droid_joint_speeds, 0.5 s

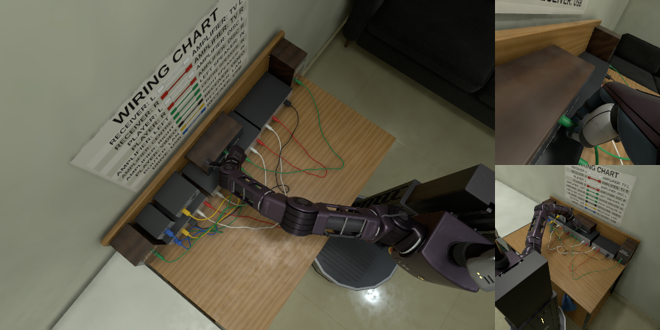R joints 126 46 117 66 -13 47 -57, 161 -719 133, 3 -34 -94, -100 -9 0, 0, tips 12 32 104, 13 50 106, 6 38 53, -9 36 47, -18 35 43. Torso joints 559. Base. Camera 368 -467 1240, -19 -15 -97, -61 79 0

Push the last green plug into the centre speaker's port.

[-0.09, -0.15, -0.06, 0.24, 0.05, -0.18, 0.23, 0.92, -0.013, -0.073, 0.034, -0.016, 0.078, 0.038, 0.000, 0.000, 0.000, 0.000, 0.000, 0.000, 0.000, 0.000, 0.000, 0.000, 0.000, 0.000, 0.000]
